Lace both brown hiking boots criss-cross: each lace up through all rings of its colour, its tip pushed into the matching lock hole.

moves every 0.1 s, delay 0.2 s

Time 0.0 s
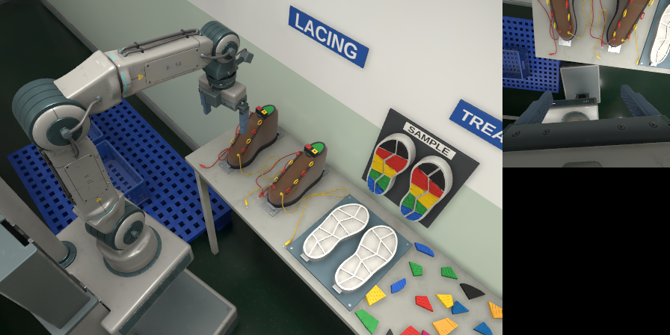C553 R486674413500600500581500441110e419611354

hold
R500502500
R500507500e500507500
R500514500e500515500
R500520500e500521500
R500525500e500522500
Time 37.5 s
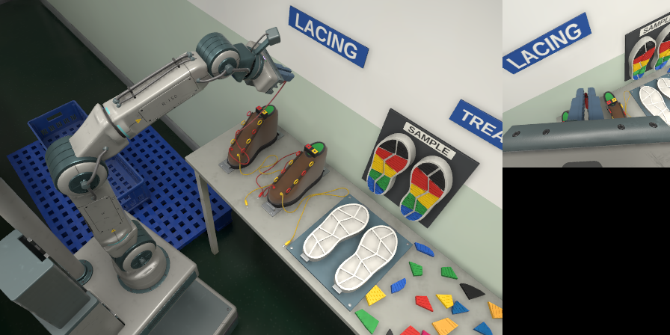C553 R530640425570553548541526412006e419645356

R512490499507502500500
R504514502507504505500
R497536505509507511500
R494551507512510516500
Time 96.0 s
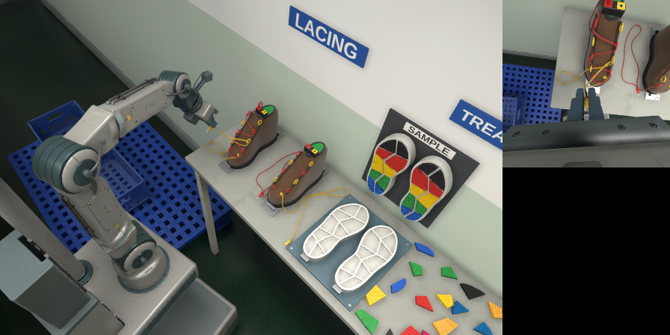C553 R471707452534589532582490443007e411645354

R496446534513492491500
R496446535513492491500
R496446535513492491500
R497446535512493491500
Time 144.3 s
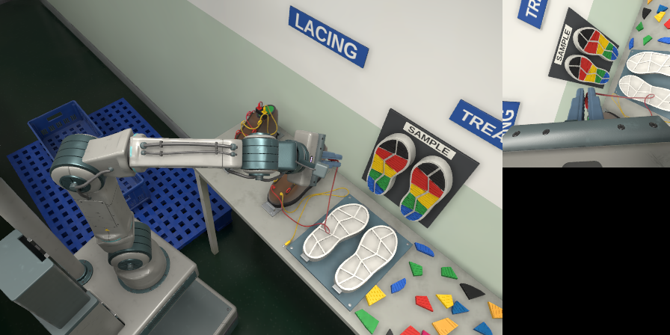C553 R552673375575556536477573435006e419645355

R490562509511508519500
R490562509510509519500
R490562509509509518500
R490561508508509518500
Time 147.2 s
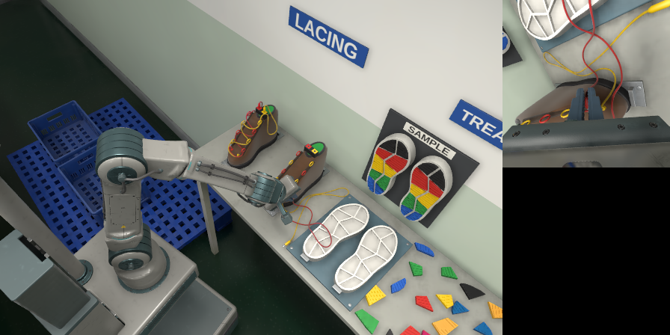C553 R535744400546580540425559468006e436647361

hold
hold
hold
R500501500500500500513
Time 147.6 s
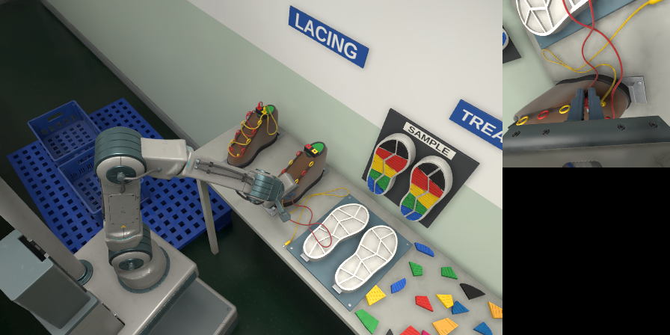C553 R534744402546580540426559468007e436647361

hold
R500500500
hold
R499498500
R496492498
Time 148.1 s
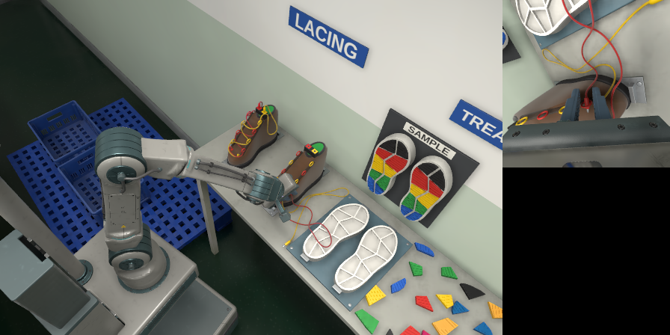C553 R534744402546580540426559468020e436647361

R491486497498498499500
R486488506493489494500
R486495517489481490496
R494504517492485493500
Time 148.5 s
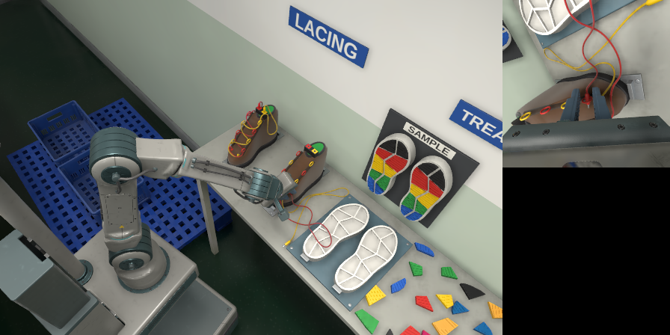C553 R532740401546580539427559465020e431646360

R503510510
R506509504
R503505502
hold
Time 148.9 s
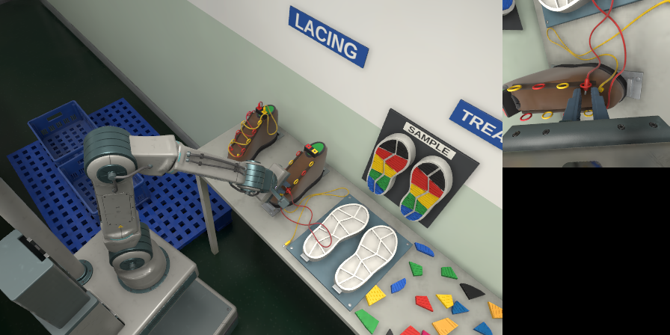C553 R530742407545580539440560448016e433646362

R500502500500500500485
hold
hold
hold
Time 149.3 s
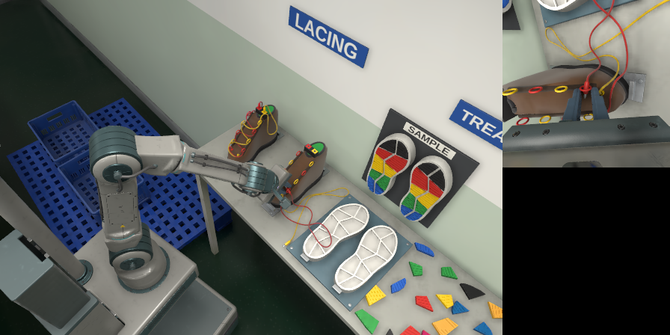C553 R530743407545580539440560448007e433646362

hold
hold
R494498506
R488496510499498500500
R484489504492490499500
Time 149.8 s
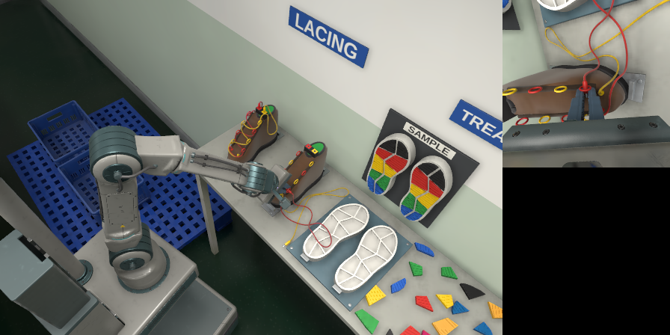C553 R530743408545580539440560448007e433646362

R484485491484482498500
R480488481479474498500
R476496476477469499500
R475507474477466501500
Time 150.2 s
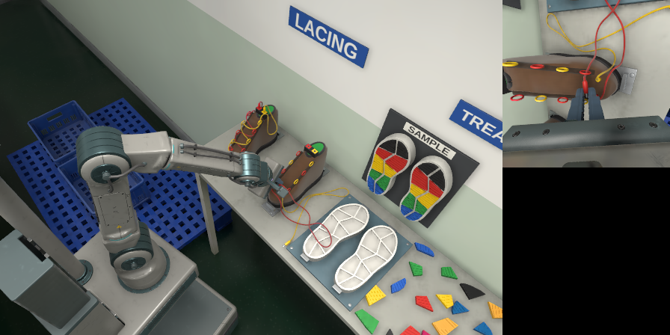C553 R522738406538586533457549424007e426645360

R475515474477465502500
R475520475479463503500
R475522476481462505500
R477525477482462507500
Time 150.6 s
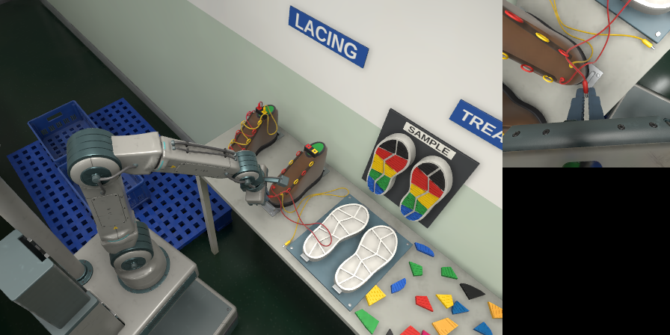C553 R511743395522596519503519402007e424645359

R481528480484462508500
R486529486487466508500
R492527493491472507500
R503522503495483504500
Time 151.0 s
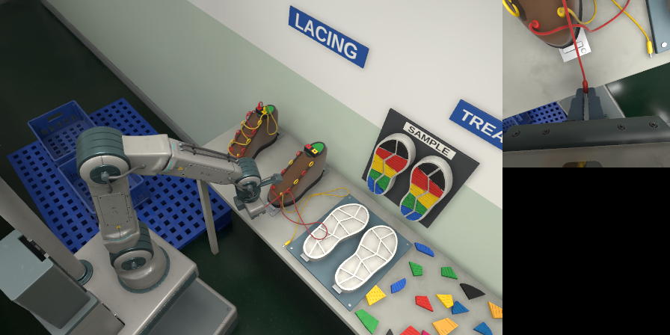C553 R503754387504600504554501416007e430646361

R511515510
R510508509
R504502504500501500510
R500499501500500500508
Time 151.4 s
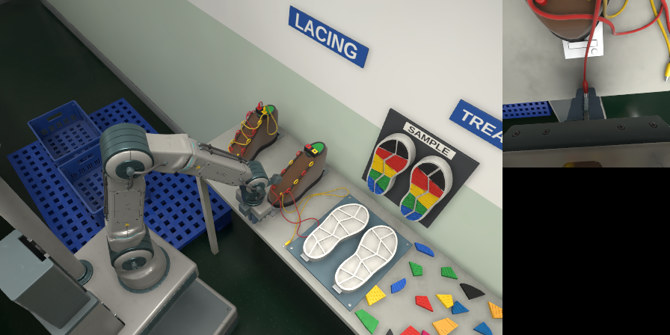C553 R505762389500600500566500425007e439648365

hold
R500500500
R502500501
R510499509
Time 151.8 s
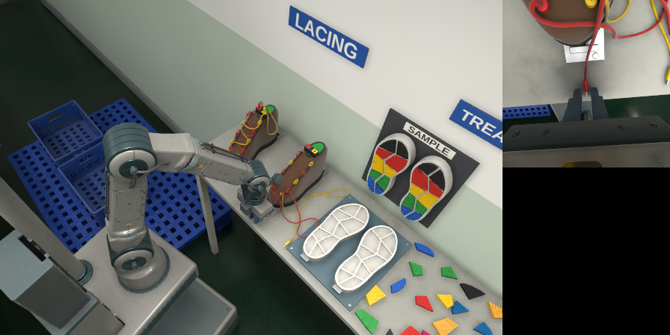C553 R505762390500600500566500425015e439648365

R517499516
R514502512
R505504504
R500503500
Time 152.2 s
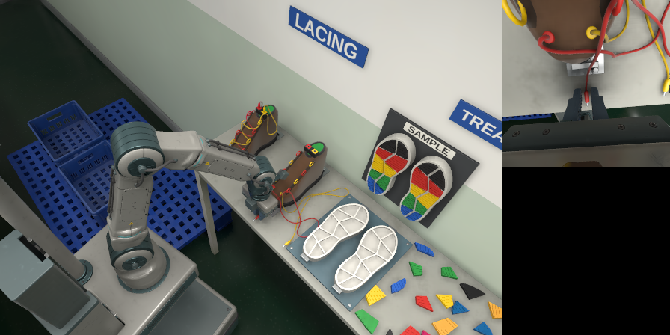C553 R510762394500600500566500425015e444649368

hold
hold
R500500500
R500500500500500500485
hold
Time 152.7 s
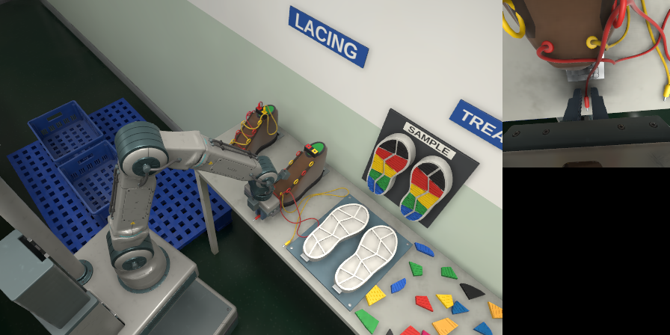C553 R510763394500600500566500425015e444650368

hold
hold
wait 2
R493490508503496497500
R486479518506491494500
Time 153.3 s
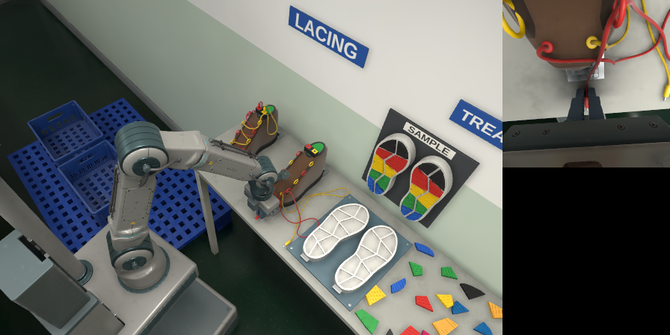C553 R510763394500600500566500425007e444650368

R477467527508485491500
R472460533510481489500
R471455536511480487500
R475453539511480486500
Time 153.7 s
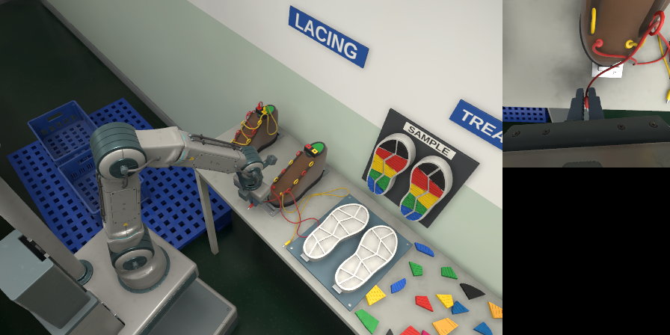C553 R502750405511599512579498439007e428646362

R488454541510481485500
R502454543510482483500
R519458543509484482500
R531462540508485482500
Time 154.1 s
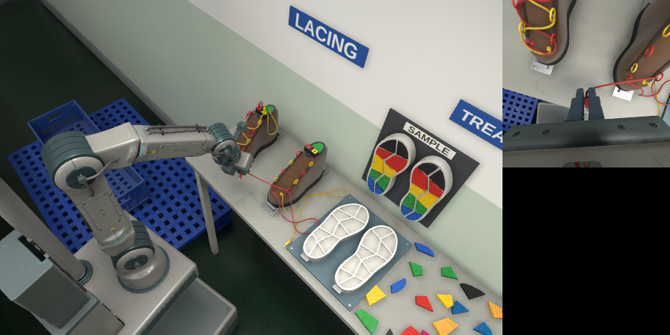C553 R497730422528591531592485463007e413645355

R535473533506488484500
R530483524504489486500
R520498513496482485500
R511511504489475482500
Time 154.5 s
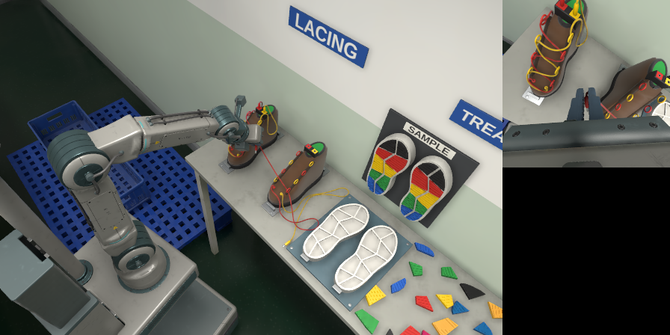C553 R510718436541580545591465479007e418645358

R505517499485472481500
R502518496484472481500
R502518494483472481500
R502518493483472481500
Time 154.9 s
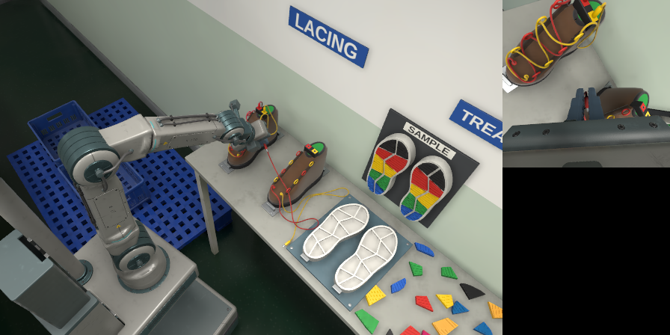C553 R513723437544578546579443522007e421645360

R503517493483472481500
R505516492484474482500
R509518487489483486500
R513520483494492492500
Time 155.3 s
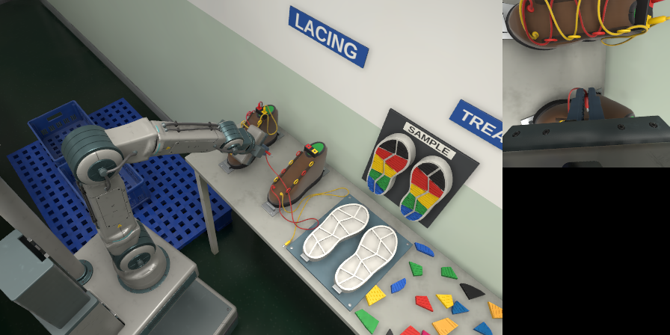C553 R514731434546577544544437563007e423645361

R516519481498498496500
R516515482500500498500
R510508488
R504502495500500499500
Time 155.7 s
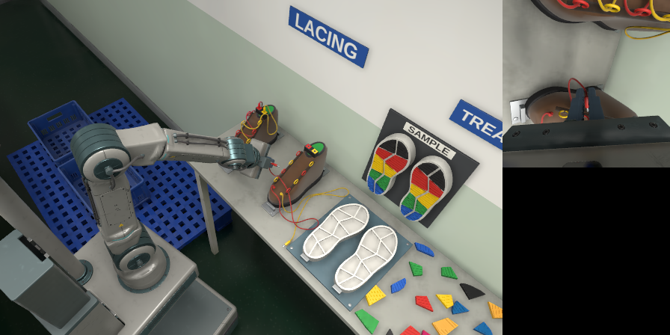C553 R520738426550575544535437569007e427645363

hold
hold
hold
R500499501500501501500
R500498501
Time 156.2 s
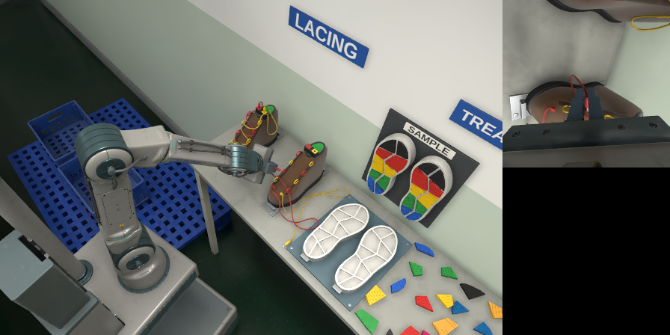C553 R521739425550575544534436569007e427646363

R502498500
R503498498
R504499497
R505499497
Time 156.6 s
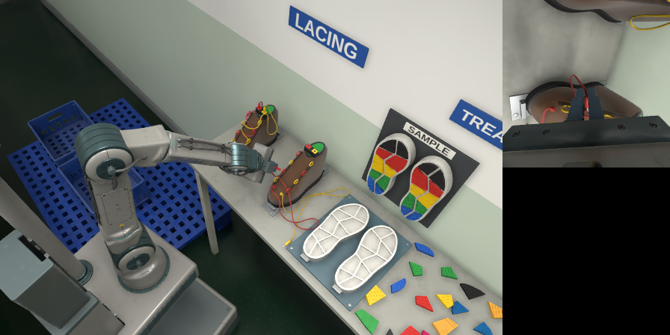C553 R522738425550575543535437569007e427646363

R505499496
R505498496501501500500
R505498497
R505500497500500500500
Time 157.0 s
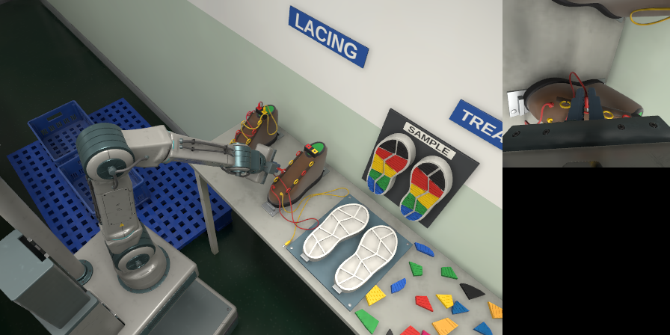C553 R524738423550575543536437569007e428646363

R505501497
R503500497
hold
hold
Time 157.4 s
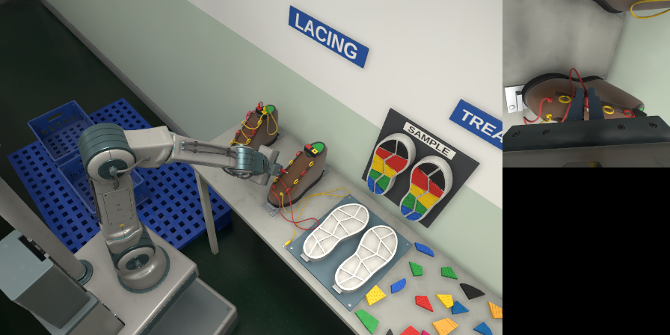C553 R526738422550575543536436568007e429646363

hold
R500500500500500500518
hold
hold
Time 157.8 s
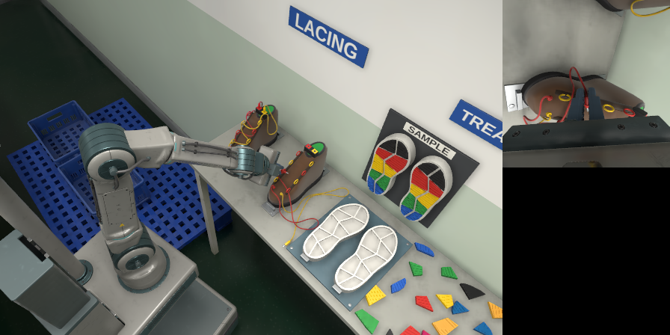C553 R526738422550575543536436568009e429646363

hold
R501500500501502501500
R505498497508512507500
R509496493514520512500
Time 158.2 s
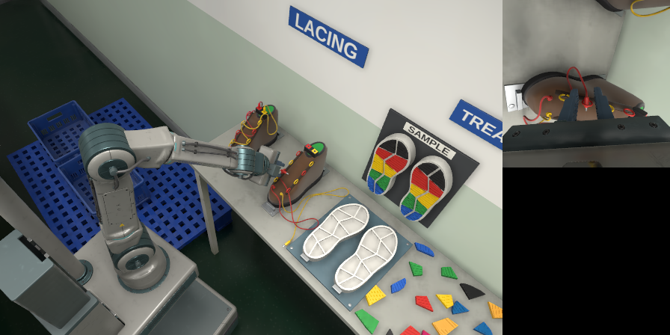C553 R526738422550575543537436568025e429646363

R511497490510516510500
R511501490504506504500
R507502494
R502501497500500500475
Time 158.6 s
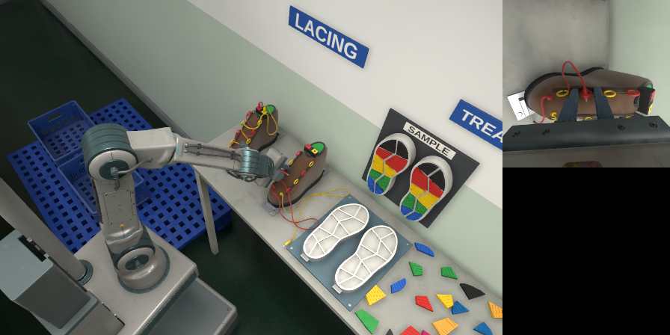C553 R530737418550575543557434549025e431646363

hold
hold
hold
hold
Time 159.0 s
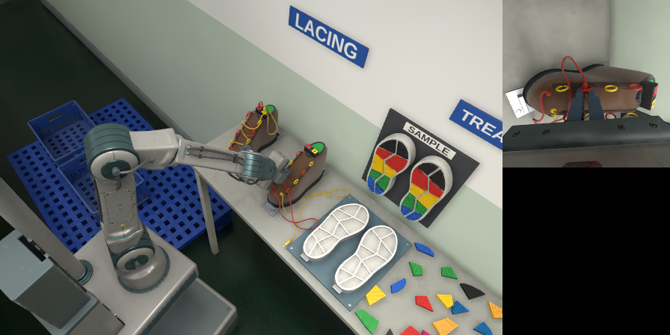C553 R531737417550575543557434549007e431646363

hold
R505498494
R508496487501501501500
R500490483503507508500
R488485482505515516500
R476491477505522522500
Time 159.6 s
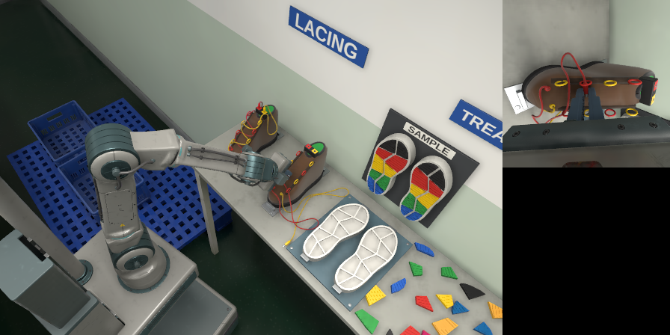C553 R532736414549575543559434547007e430646362

R471503473505527525500
R469515472504531527500
R469523473502534528500
R469526473499536527500
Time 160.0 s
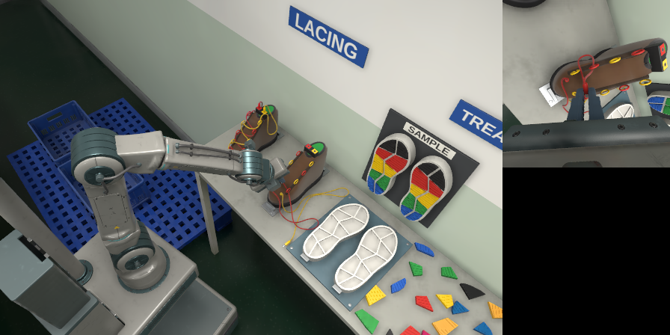C553 R522734404537586536588455517007e424645358

R469527473496537525500
R471529475493539523500
R475532478491540521500
R481533484490537516500
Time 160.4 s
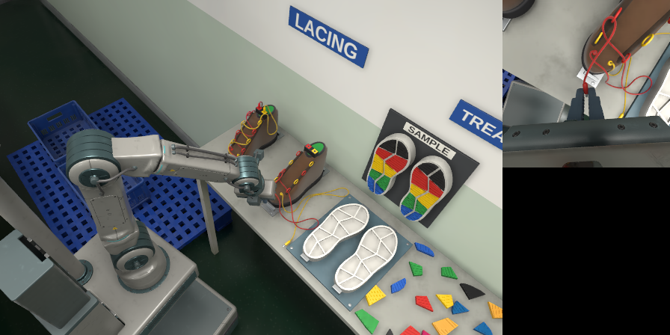C553 R508745393517597520594490467007e425645359

R489530491490530512500
R501524502493519506500
R511517509496508502500
R510508508
